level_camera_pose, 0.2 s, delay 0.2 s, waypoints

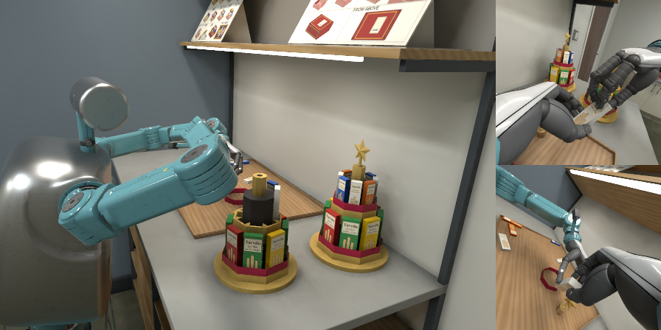R -80 360 1059, 12 92 37, 31 -38 87, 18, tips 15 30 124, 22 62 126, 4 65 125. L -66 401 1096, -27 58 -77, -95 0 33, 23, tips 16 -28 124, 22 -65 125, 4 -66 125. Base. Camera 568, 1 32 95, 100 -3 0
R480590515512592537531462587018t500500500i500500500m500500500 L483600524473558423405500533023t500500500i500500500m500500500 B500500500

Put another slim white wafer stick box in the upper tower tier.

R480590515512592536531462587011t500504500i500494499m500496500 L483600524474558423406501533009t500489497i500508498m500503499
